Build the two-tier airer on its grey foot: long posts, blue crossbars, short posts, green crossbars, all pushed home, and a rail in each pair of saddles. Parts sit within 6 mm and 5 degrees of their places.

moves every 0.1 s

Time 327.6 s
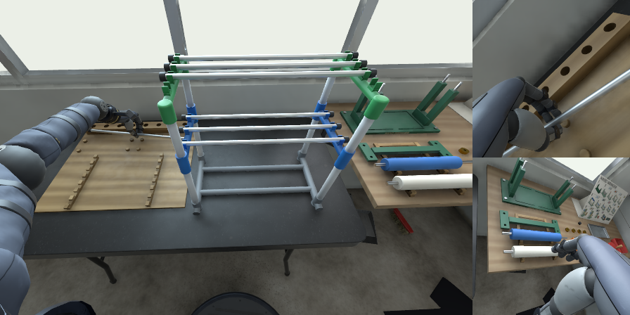C548 R618568302500600500556500583096t515488623i521606624m504606625r487607622l472604602e639552216 L397640404500600500486500401007t515464624i524442625m506442625r491460560l479461554e396572304 E506549

L506456499l500499498
L511447499500499500500r499499498
L517443500500498500500
L523444500l500499499
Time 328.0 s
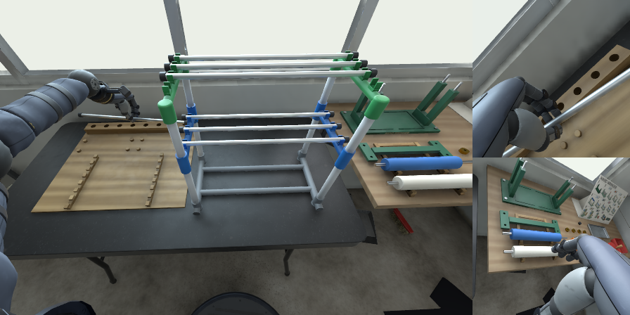C548 R618568302500600500556500583096t515488623i521606624m504606625r487607622l472604602e639552216 L402617404500600501488500401007t515464624i523442625m506442625r490459557l479460552e391562301 E506549

L528447499499499500500t501486496i499507498r500498499
L532449500500498499500t501485495i499508497m500507497l500499499e503476505
L536451500t502483494i499509497m500508496e507474506
L539453499500499500500r500499499e511478509
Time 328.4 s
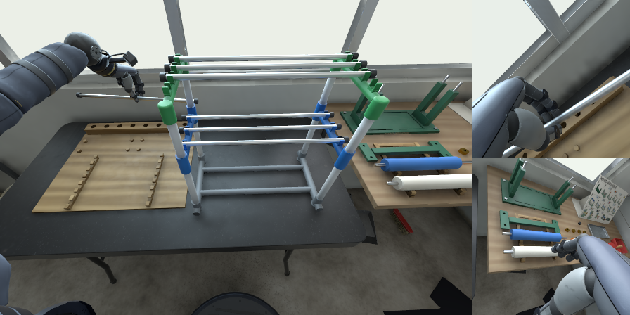C548 R618568302500600500556500583096t515488623i521606624m504606625r487607622l472604602e639552216 L415594404500600501490501400007t515464624i524442625m506442625r490458556l478459551e392551303 E506549

L542456499499499500500t501486495i498507497m500507497e516481512
L545458500500499500500t501489496i498506498m500506498e519480513
L546460499500498500500e521479512
L547461498
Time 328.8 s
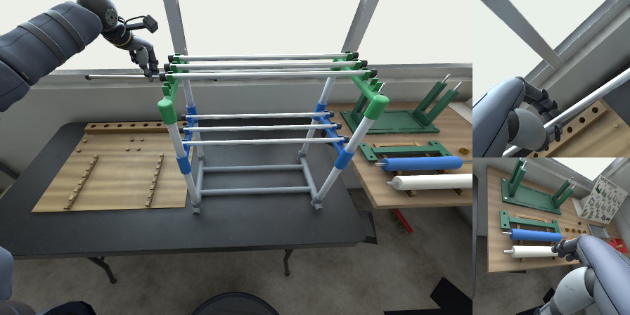C548 R618568302500600500556500583096t515488623i521606624m504606625r487607622l472604602e639552216 L434576404500600500493500400007t515464624i523442625m506442625r490457556l478459551e399542308 E506549

L548462496500499500500
L548463494500498500500
L548464491
L547465487500499500500e527478507
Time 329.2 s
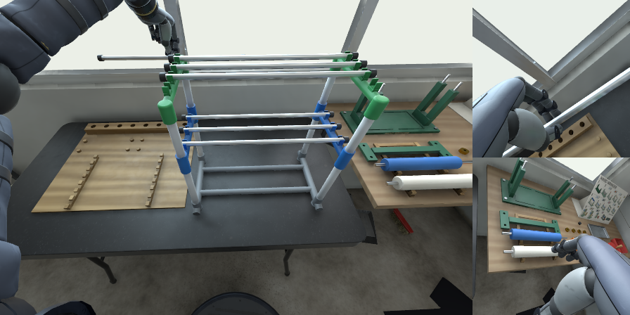C548 R618568302500600500556500583096t515488623i521606624m504606625r487607622l472604602e639552216 L455560401500600500495500400007t515464624i523442625m506442625r490457556l478459551e411534313 E506549

L547466482500499500500e525476503
L546467478500498500500e524476501
L545469474
L543471470499499500500
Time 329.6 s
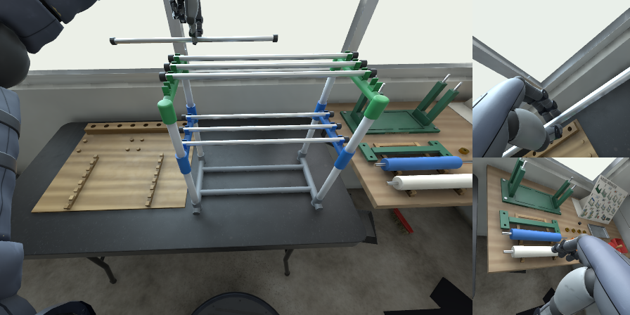C548 R618568302500600500556500583096t515488623i521606624m504606625r487607622l472604602e639552216 L476545392500600501497501400007t515464624i523442625m506442625r490457556l478459551e421524313 E506549

L541474465499499500500t501488496m499506497
L539476461500498500500
L537478457
L534481454500499500500t501489497e512480492
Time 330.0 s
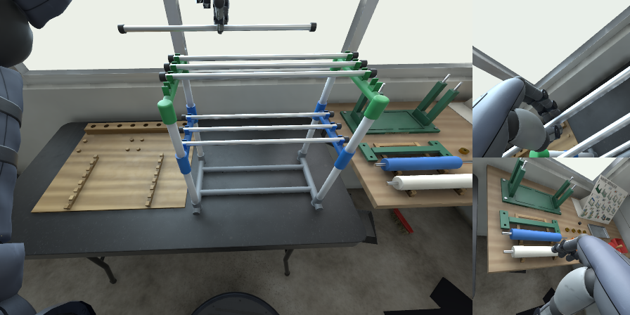C548 R618568302500600500556500583096t515488623i521606624m504606625r487607622l472604602e639552216 L493534376500600500500500400007t515464624i523442625m506442625r490457556l478459551e429516312 E506549

L533484452499499500500t501487496i499507497
L532486450499498499500t501485495i499508497m500507497
L532491450t501483494i499509497m500508496
L530497452500499500500e517485493
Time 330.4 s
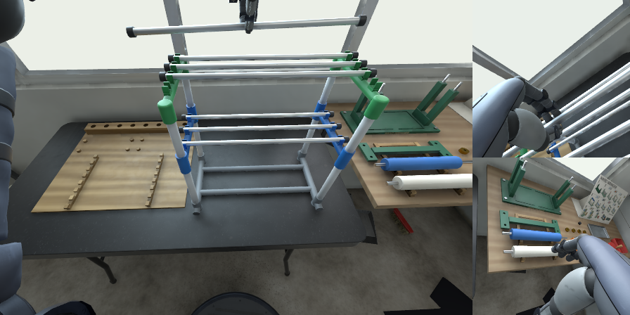C548 R618568302500600500556500583096t515488623i521606624m504606625r487607622l472604602e639552216 L508529354500600500502500400007t515464624i523442625m506442625r490457556l478459551e435509309 E506549

L527505457i499508497e514481489
L522514465499499500500e512486491
L515522476499499500500
L508526488499499500500t501486495i499506498m500507497
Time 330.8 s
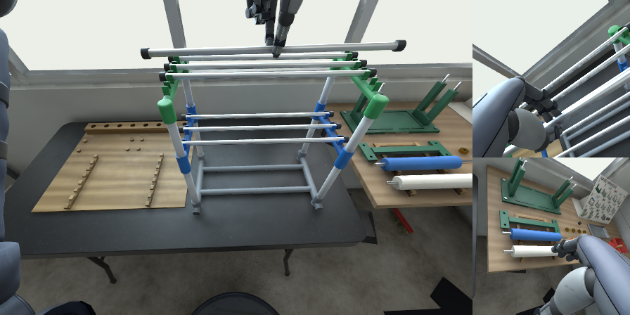C548 R618568302500600500556500583096t515488623i521606624m504606625r487607622l472604602e639552217 L518534339500600500504500400006t515464624i524443625m506443625r490457556l478459551e440504306 E506549

L503524496t501489496i499505498m500506497
L501519499
L500511500
hold
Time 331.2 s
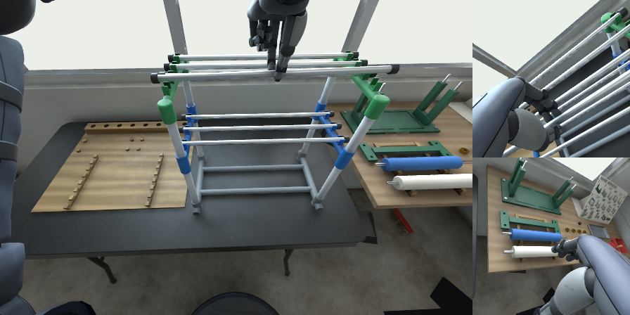C548 R618568302500600500556500583096t515488623i521606624m504606625r487607622l472604602e639552216 L519542337500600500504500400007t515465624i524443625m506442625r490457556l478459551e440507308 E506549

hold
hold
L500502500500500501500
L500504500500499502500
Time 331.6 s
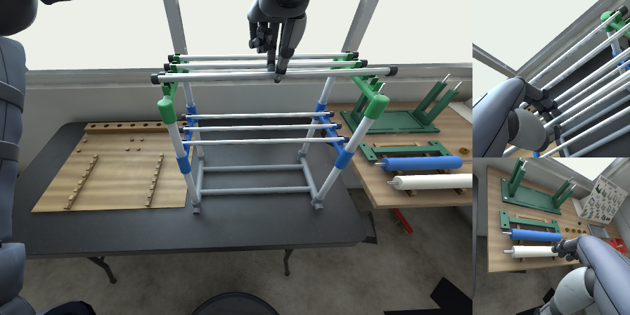C548 R618568302500600500556500583096t515488623i521606624m504606625r487607622l472604602e639552216 L519543337500600500504500400007t515465624i524443625m506442625r490457556l478459551e440507308 E506549

L500506500
L500507500500500501500
L500508500
L500508500
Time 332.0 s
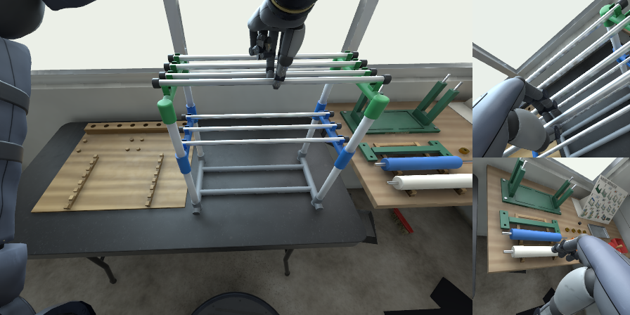C548 R618568302500600500556500583096t515488623i521606624m504606625r487607622l472604602e639552216 L519546338498600500505500400007t515465624i524443625m506442625r490457556l478459551e441508309 E506549

L500507500
L500505500
hold
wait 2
Lt501494498i499503499m500503499
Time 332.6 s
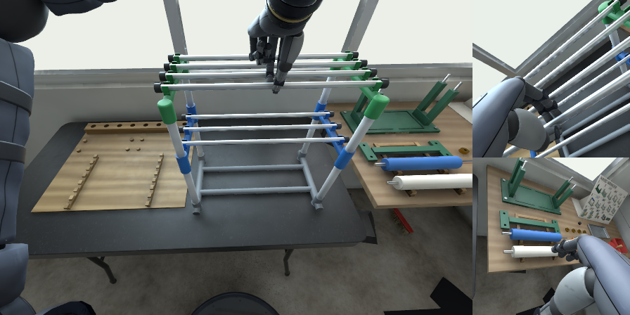C548 R618568302500600500556500583096t515488623i521606624m504606625r487607622l472604602e639552216 L519548338498600500505500400007t515465624i524443625m506443625r490457556l478459551e441509310 E506549

Lt499500500i500501500m500501500
Lt500501500i500498500m500498500
Lt500502500i500497500m500497500
Lt500503500i500496500m500496500
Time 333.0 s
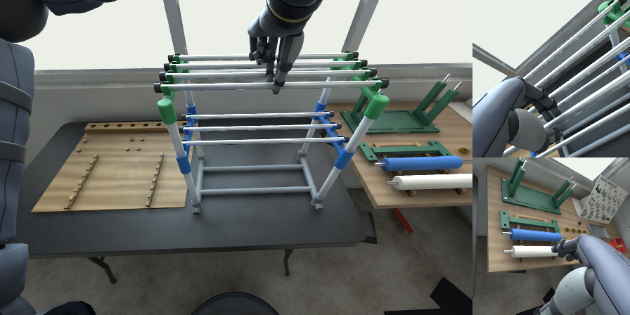C548 R618568302500600500556500583096t515488623i521606624m504606625r487607622l472604602e639552216 L519548338498600500505500400012t515467624i524440625m507440625r490457556l478459551e441509310 E506549

Lt500508500i500492500m500491500r500501502l500501501
Lt500513500i500487500m500486500r500502506l500502505
Lr500501504l500501504
Li500493500r500503504l501502504
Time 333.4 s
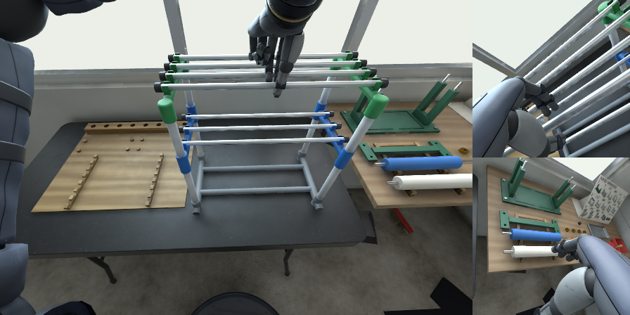C548 R618568302500600500556500583096t515488623i521606624m504606625r487607622l472604602e639552216 L519548337498600500505500400033t515478624i524429625m506430625r490459560l478460554e441509310 E506549

Li500497500m500494500r500501505l501501504
Lm500495500l501501504
Lm500495501l500499503
Lr500500502l500500501
L499500501r500500501l500500501
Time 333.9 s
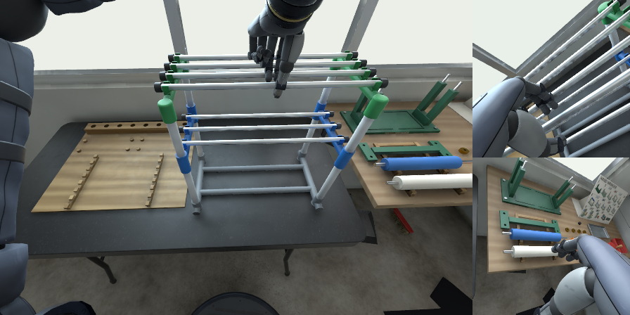C548 R618568302500600500556500583096t515488623i521606624m504606625r487607622l472604602e639552217 L519548337498600500505500400039t515480624i524426625m506426625r490460565l479461559e441509310 E506549

L499498501m500496501
L500495501
L500490501
L500483500m500501500e501491494
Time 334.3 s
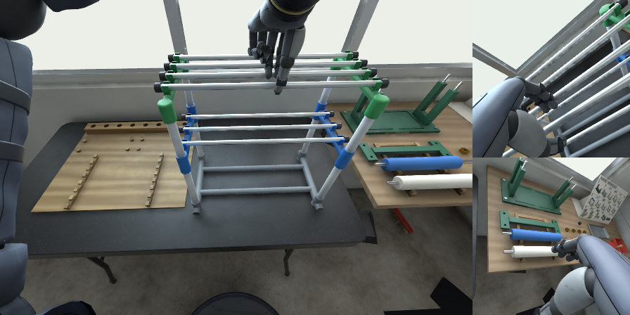C548 R618568302500600500556500583096t515488623i521606624m504606625r487607622l472604602e639552216 L519545338498600500505500400041t515480624i524426625m506423626r490460566l479461560e441508309 E506549

L498474499m500502499e500487492
L495466498e499486490
L483466497m500502500e487481485
L464472494e467483482
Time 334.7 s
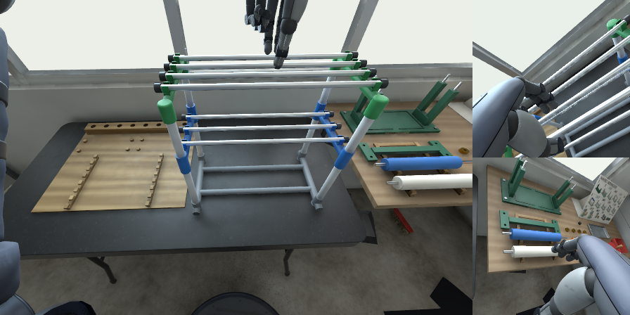C548 R618568302500600500556500583096t515488623i521606624m504606625r487607622l472604602e639552216 L517534337498600499505500400040t515480624i524426625m506425625r490460566l479461560e439502304 E506549

L448479491e453492484
L441486490e448502486
L440490490e447504483
L442491490e447502475
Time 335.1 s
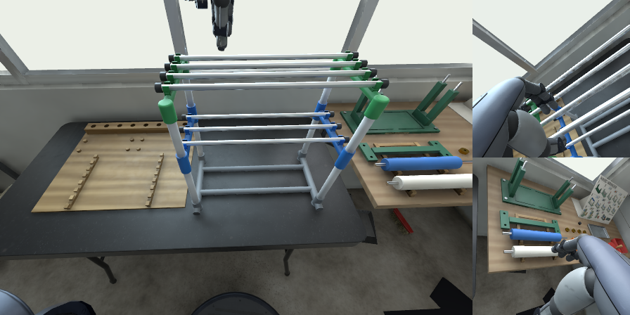C548 R618568302500600500556500583096t515488623i521606624m504606625r487607622l472604602e639552216 L492526333498600500505500400040t515480624i524426625m506426625r490460566l479461560e417501297 E506549

L444492490e451505474
L445492490e455512477
L447493491e460516480
L452495492e466517481
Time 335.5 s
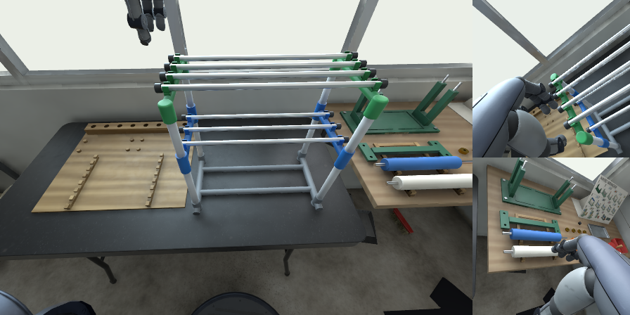C548 R618568302500600500556500583096t515488623i521606624m504606625r487607622l472604602e639552216 L468522328498600500505500400040t515480624i524426625m506426625r490460566l479461560e397505286 E506549

L461499493e472516484
L469503495e477515487
L477507496
L486511498
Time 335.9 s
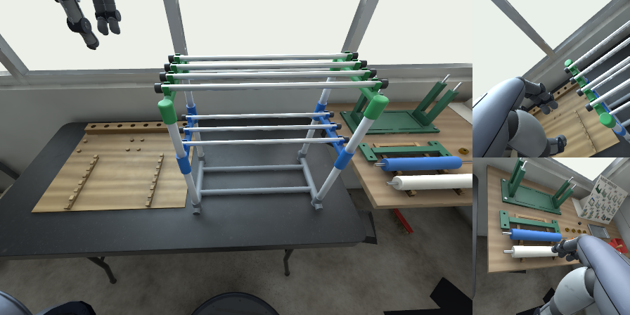C548 R618568302500600500556500583096t515488623i521606624m504606625r487607622l472604602e639552216 L453524326498600500505500400040t515480624i524426625m506426625r490460566l479461560e386512280 E506549

L494510499
L498505500
hold
hold
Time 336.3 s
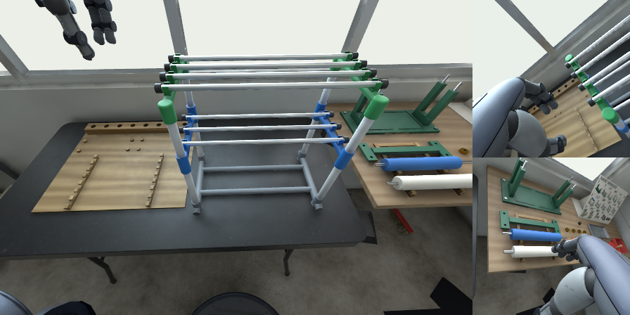C548 R618568302500600500556500583096t515488623i521606624m504606625r487607622l472604602e639552216 L451526325498600500505500400040t515480624i524426625m506426625r490460566l479461560e384514279 E506549

hold
hold
hold
hold
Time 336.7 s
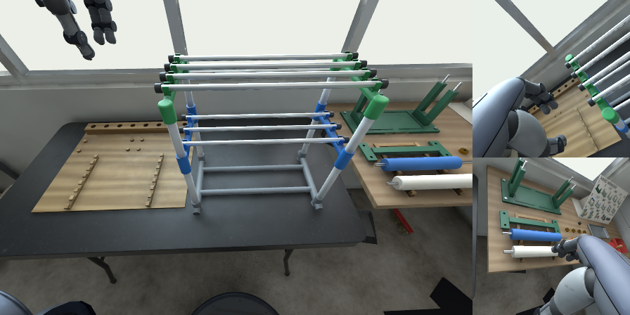C548 R618568302500600500556500583096t515488623i521606624m504606625r487607622l472604602e639552216 L451526325498600500505500400040t515480624i524426625m506426625r490460566l479461560e384514279 E506549

hold
hold
hold
hold
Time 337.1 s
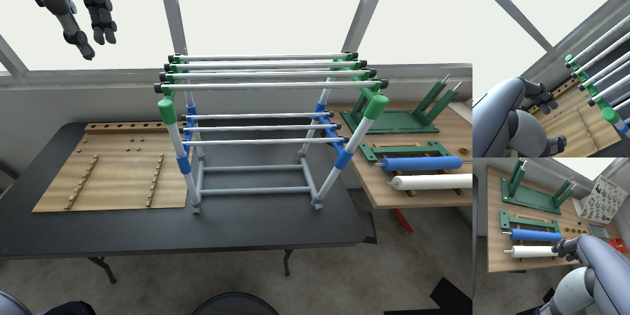C548 R618568302500600500556500583096t515488623i521606624m504606625r487607622l472604602e639552216 L451526325498600500505500400040t515480624i524426625m506426625r490460566l479461560e384514279 E506549

done
